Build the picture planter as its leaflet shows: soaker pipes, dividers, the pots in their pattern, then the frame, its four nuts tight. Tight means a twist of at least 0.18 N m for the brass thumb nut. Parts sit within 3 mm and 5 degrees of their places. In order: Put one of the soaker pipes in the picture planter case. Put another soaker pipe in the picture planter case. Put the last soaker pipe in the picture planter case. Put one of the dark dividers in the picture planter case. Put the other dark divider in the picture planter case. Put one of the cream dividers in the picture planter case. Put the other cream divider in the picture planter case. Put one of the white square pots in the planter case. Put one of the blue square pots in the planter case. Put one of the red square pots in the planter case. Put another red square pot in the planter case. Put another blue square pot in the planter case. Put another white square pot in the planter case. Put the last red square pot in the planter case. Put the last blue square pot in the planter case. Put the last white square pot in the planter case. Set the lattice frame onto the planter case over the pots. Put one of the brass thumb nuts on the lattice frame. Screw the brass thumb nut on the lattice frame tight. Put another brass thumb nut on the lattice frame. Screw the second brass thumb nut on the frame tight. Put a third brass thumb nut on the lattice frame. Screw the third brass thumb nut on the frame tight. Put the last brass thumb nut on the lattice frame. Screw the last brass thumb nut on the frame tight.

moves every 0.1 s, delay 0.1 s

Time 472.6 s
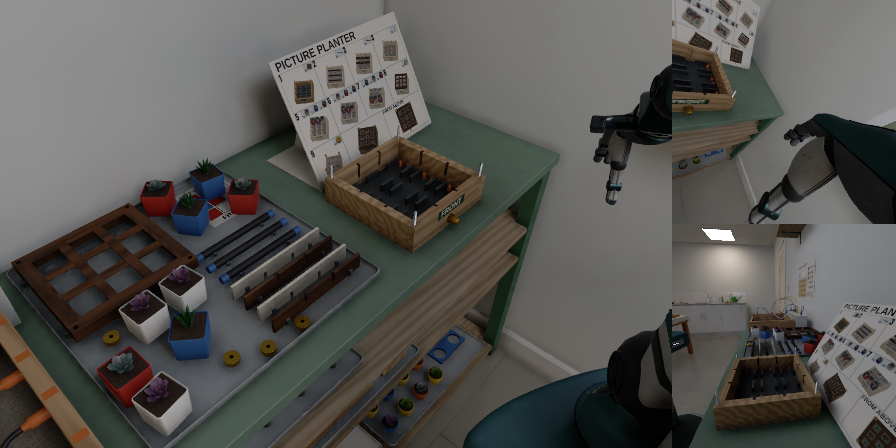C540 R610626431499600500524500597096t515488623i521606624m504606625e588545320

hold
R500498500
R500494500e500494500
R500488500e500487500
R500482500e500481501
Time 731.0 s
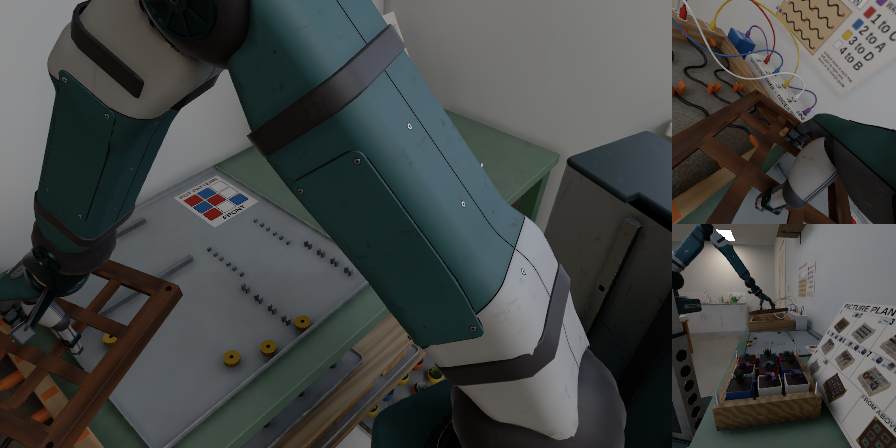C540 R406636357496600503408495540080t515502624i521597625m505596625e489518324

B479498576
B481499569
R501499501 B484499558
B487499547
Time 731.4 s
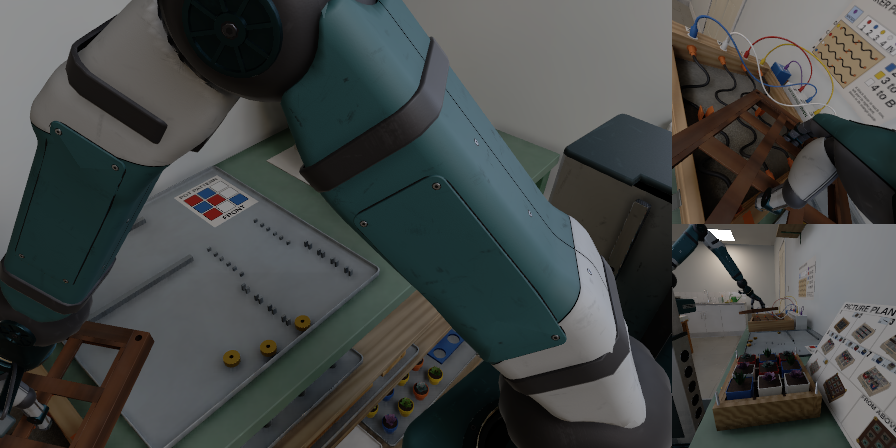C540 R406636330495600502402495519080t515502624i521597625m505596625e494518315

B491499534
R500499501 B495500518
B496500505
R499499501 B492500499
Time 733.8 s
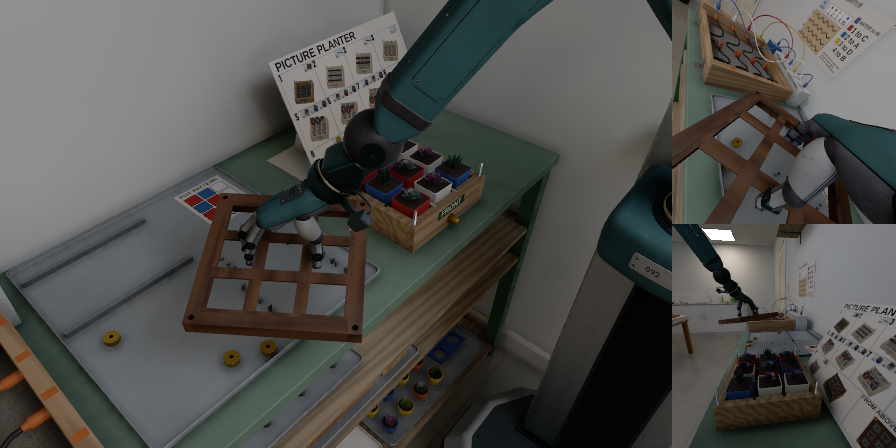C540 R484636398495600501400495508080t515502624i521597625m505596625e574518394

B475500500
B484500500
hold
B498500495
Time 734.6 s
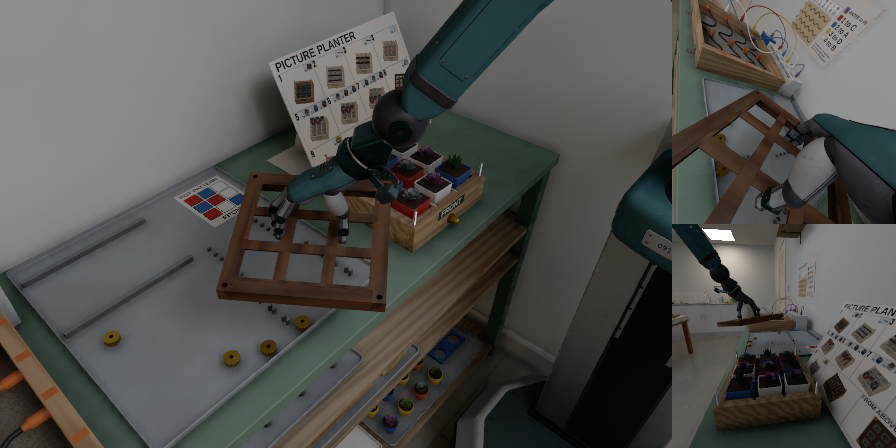C540 R491636411495600502401495512080t515502624i521597625m505596625e579518402

R500499501t503536497m499489500 B493500441
B492500433
R501499501 B491500427
B490500423
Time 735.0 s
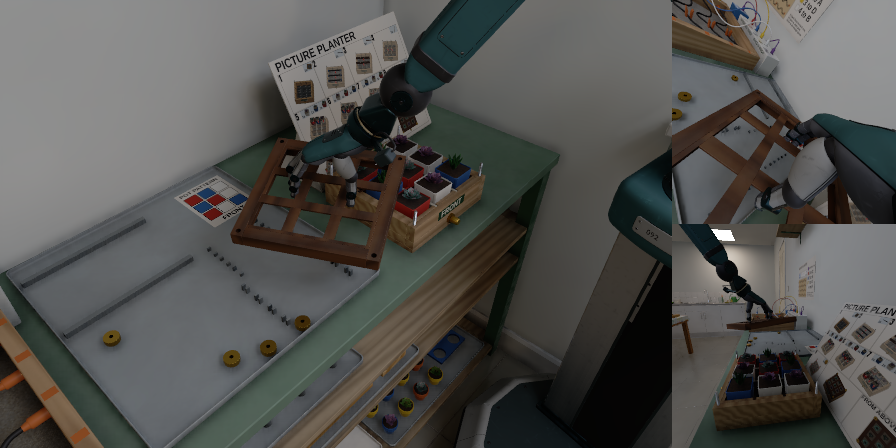C540 R497636442496600503405495530080t516501624i521597625m504596625e583518419

B490500419
R500499501 B490500417
B490500418
B490500421
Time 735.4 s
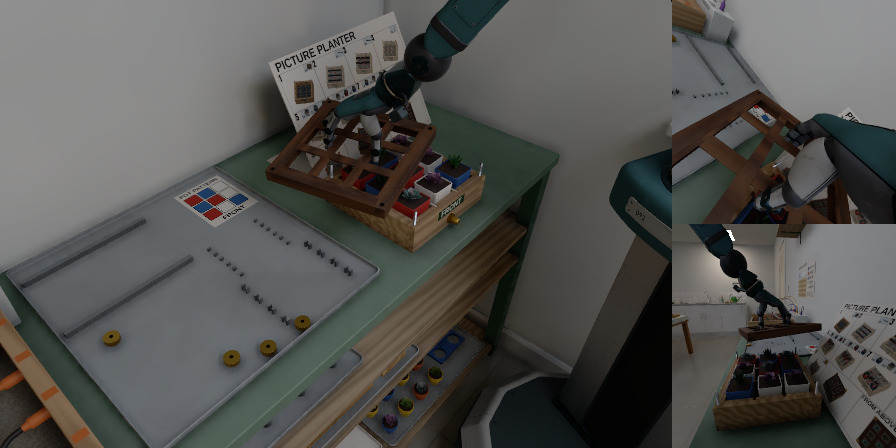C540 R512636477497600504415495552080t516501624i521597625m503596625e591518435

B491500425
B492500431
R500499499 B492500438
Rt501536496 B493500447
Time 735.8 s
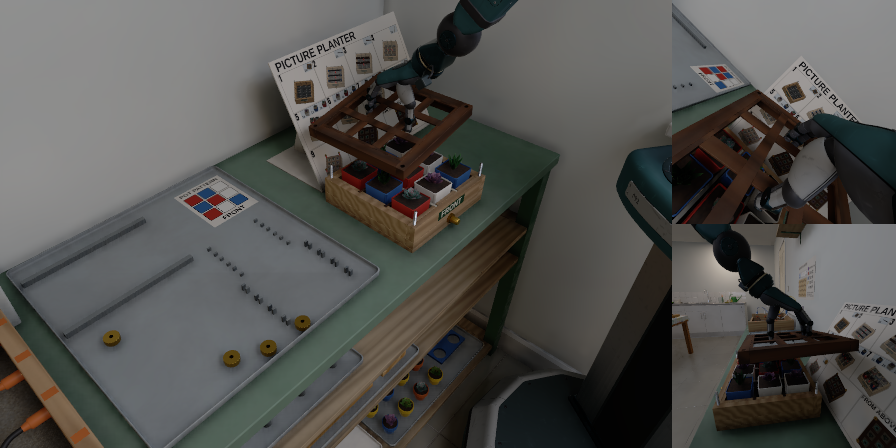C540 R530636502497600504426495567080t516501624i521597625m503596625e598518444

B495500457
B496500469
R499499499 B497500481
hold
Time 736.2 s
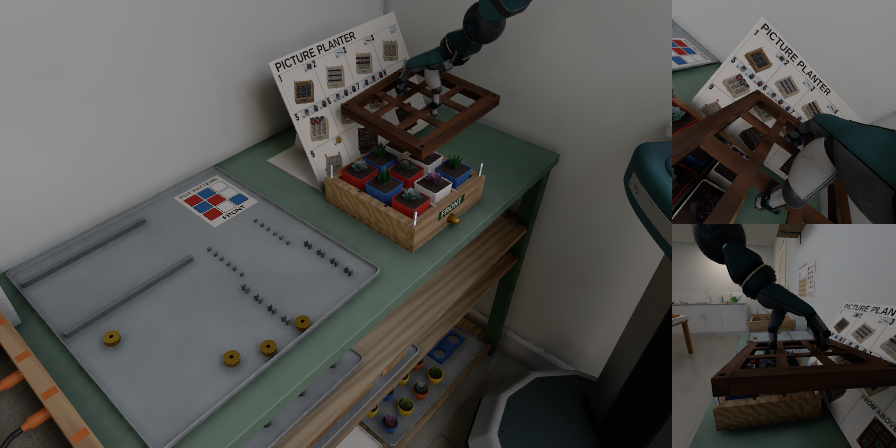C540 R545636517498600504435495576080t516502624i521597625m503596625e605518451

R500498499
hold
R500499500
hold
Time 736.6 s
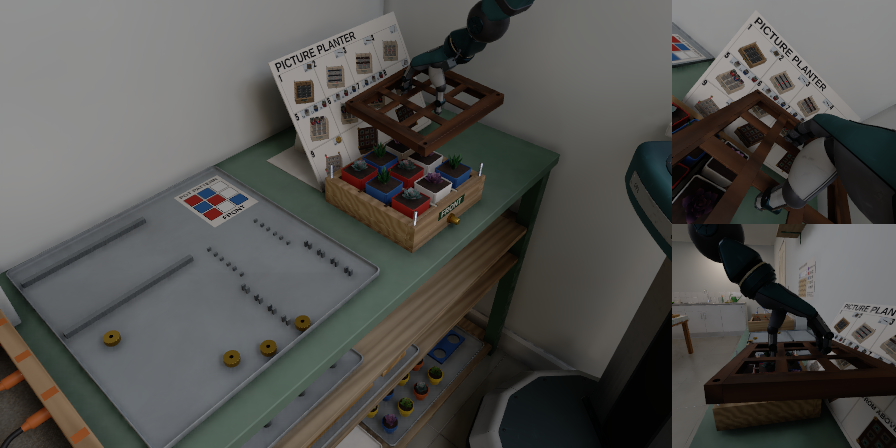C540 R547636518498600504436495577080t516502624i521597625m503596626e606518452

hold
R496500487499499501500
R492501472499498502500
R487502458498497502500
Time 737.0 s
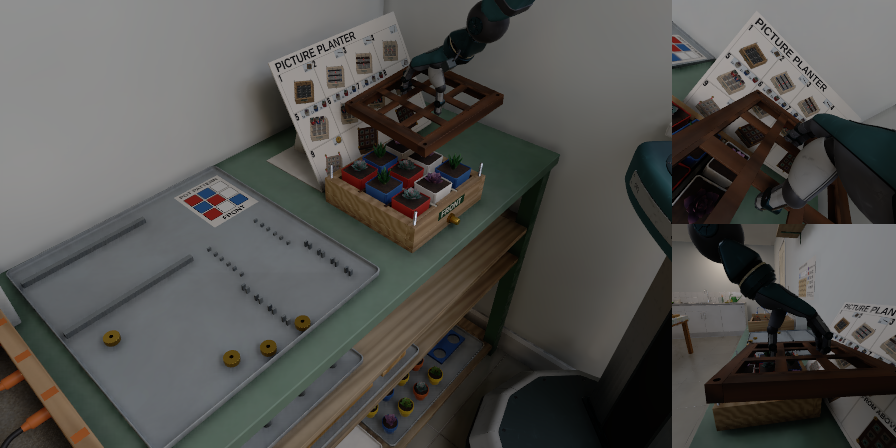C540 R546637515497600504435495576080t515502624i521597625m503596626e605517450

R484503451497496503500t500536496m501489499
R483504448497495503500
R483505449496495503500
R487507460497496502500
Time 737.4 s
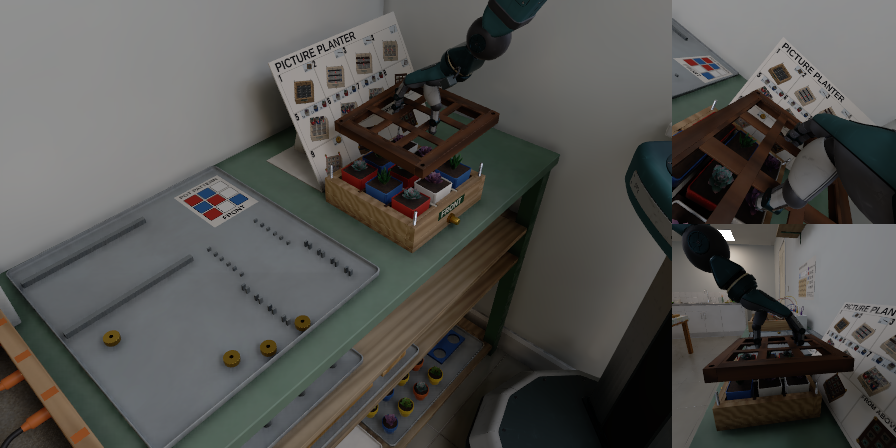C540 R541638498493600500431495573080t514502624i521597625m504596625e603515444

R491511474498497501500
R495512487
R497509495
R499504498t504535496
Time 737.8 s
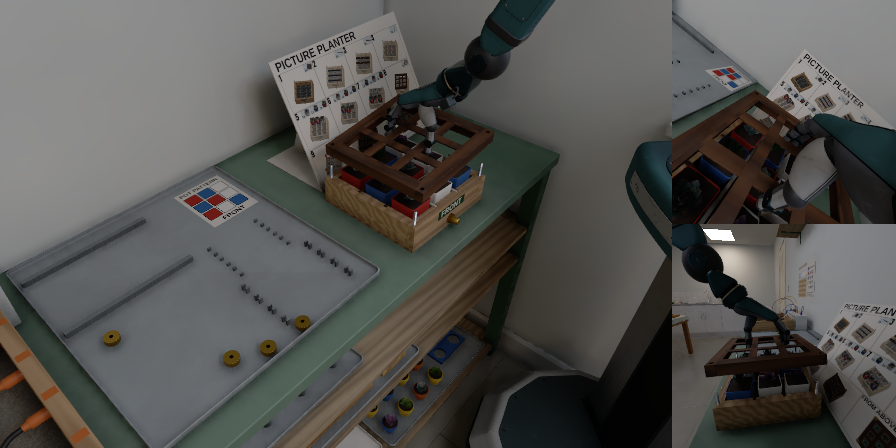C540 R537643486491600497428496570080t513502624i521597625m504596625e600516442

hold
hold
hold
hold
